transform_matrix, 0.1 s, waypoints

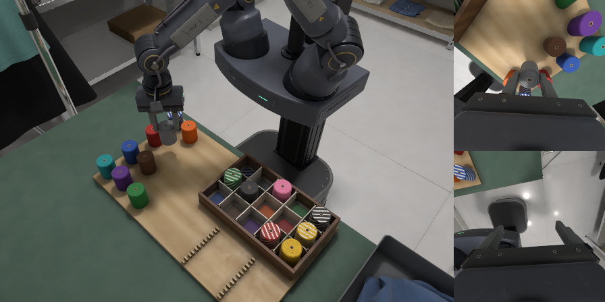R 281 -302 261, 0 0 -100, 0 -100 0, 110. L 498 9 122, 0 0 -100, 76 -65 0, 44. Base. Camera 806 611 780, -43 -49 -76, -75 66 -1
right matrix: 1.000 0.000 -0.002 0.281 0.000 -1.000 0.001 -0.302 -0.002 -0.001 -1.000 0.261; gripper: 0.110
left matrix: 0.652 0.758 0.001 0.498 0.758 -0.652 -0.001 0.009 0.000 0.002 -1.000 0.122; gripper: 0.044
base: 0.000 0.000 0.000

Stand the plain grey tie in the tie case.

right matrix: 1.000 0.000 -0.001 0.281 0.000 -1.000 0.000 -0.301 -0.001 0.000 -1.000 0.261
left matrix: 0.654 0.757 -0.001 0.473 0.757 -0.654 0.000 0.070 -0.001 0.000 -1.000 0.157; gripper: 0.040
